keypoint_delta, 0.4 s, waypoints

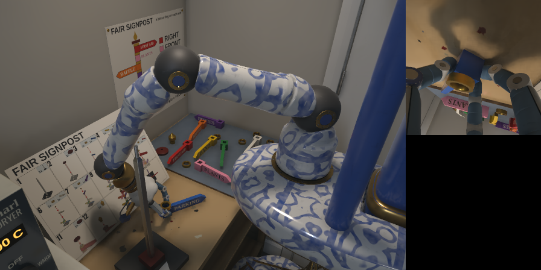R -120 691 655, 47 85 25, -46 0 89, 24, tips 0 -32 148, 10 9 148, -11 9 148. Base. Camera 715, 0 54 84, 100 -1 0

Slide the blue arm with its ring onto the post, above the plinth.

R500501501492499513507499485t500519491i500486495m503487495 B500500500
